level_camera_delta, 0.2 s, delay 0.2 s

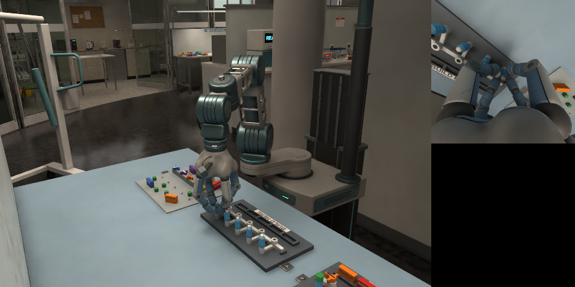R -8 449 815, 0 100 0, -45 0 89, 25, tips 0 -22 157, 23 0 157, 0 23 157, -22 0 158. Base. Camera 502, -1 32 95, 100 3 0

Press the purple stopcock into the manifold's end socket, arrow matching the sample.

R497469508500492500493t500503500i496500500m500496500r505500500 B500500500
